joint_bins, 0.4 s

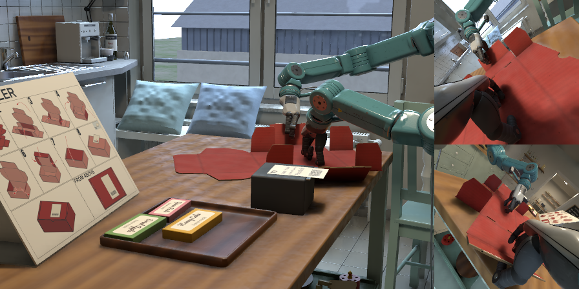R joints 67 50 -69 83 109 -56 -60, 526 -206 866, 3 13 -99, 23 96 14, 27, tips 16 18 106, 16 76 108, 7 43 74. L joints 53 15 -46 83 63 -76 -37, 512 24 848, 1 0 -100, -18 98 0, 26, tips 16 -18 106, 16 -75 107, 6 -43 74. Torso joints 286. Base. Camera 873 1628 1253, -6 -98 -21, -100 7 0

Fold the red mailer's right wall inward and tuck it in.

135 126 128 138 121 127 145 70 128 128 129 128 128 128 128 128 128 128 128 128 129 128 128 128 73 127 129 128 127 128 129 128 128 128 128 128 128 128
